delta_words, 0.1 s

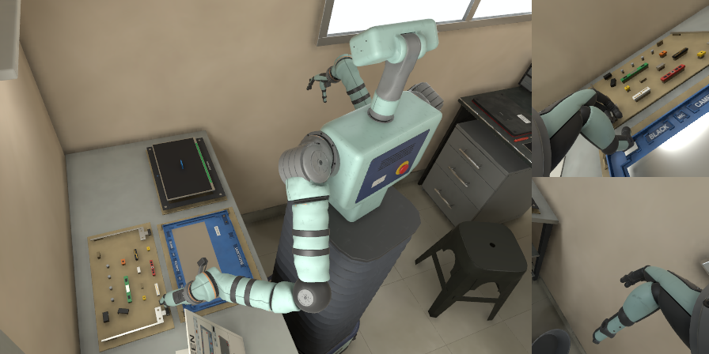R 295 943 1351, 0 100 0, -59 0 81, 81, tips 13 -10 103, 18 89 104, 3 90 105. L -172 1159 538, -11 96 28, 93 0 36, 9, tips 13 -23 94, 15 -53 92, 5 -37 62. Base. Camera 2005, 7 73 68, 100 -9 0

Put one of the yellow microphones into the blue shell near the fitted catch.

R right 1 tipaway 0 L left 43 up 7 tipaway 0 close 2t501497497i500501500m500500500 B500500500
